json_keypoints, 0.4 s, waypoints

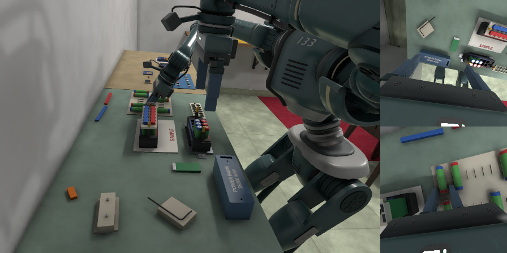R 500 -226 25, 49 0 -87, -1 -100 0, 28. L 378 175 239, 0 0 -100, 0 -100 0, 110. Base. Camera 488 665 417, -16 -87 -46, -99 12 11
{"right": {"points": [440.5, -225.8, 129.8, 499.9, -202.2, 25.4, 499.4, -250.2, 25.3]}, "left": {"points": [377.8, 175.1, 359.4, 378.0, 110.0, 239.5, 377.8, 240.0, 239.4]}, "base": [0.0, 0.0, 0.000]}

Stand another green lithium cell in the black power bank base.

{"right": {"points": [440.5, -225.9, 124.7, 499.9, -202.2, 20.4, 499.5, -250.2, 20.3]}}
